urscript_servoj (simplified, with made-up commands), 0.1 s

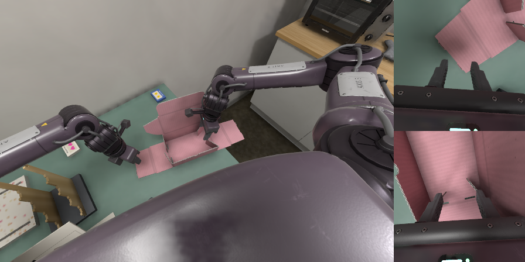R joints 72 59 -97 110 -63 -13 59, 415 -210 899, 7 15 -99, 98 -21 3, 59. L joints 75 37 -98 103 -71 -13 107, 421 108 903, 1 -9 -100, -72 -69 6, 40. Torso joints 820. Base. Head -26 60. Camera 113 -28 1514, 45 -22 -87, -43 -90 0
right: servoj([1.2601, 1.0307, -1.6889, 1.9238, -1.0962, -0.2310, 1.0271])
right: rq_move(119)
left: servoj([1.3164, 0.6490, -1.7096, 1.8007, -1.2388, -0.2353, 1.8723])
left: rq_move(162)
set_torso([0.820])
set_base([0.000, 0.000, 0.0000])
set_head([-0.4496, 1.0502])

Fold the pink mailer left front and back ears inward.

right: servoj([1.2487, 1.0191, -1.6982, 1.8987, -1.0915, -0.2224, 1.0142])
right: rq_move(118)
left: servoj([1.3520, 0.6102, -1.7098, 1.8217, -1.2411, -0.1985, 1.7157])
left: rq_move(139)
set_base([0.000, 0.000, -0.0001])
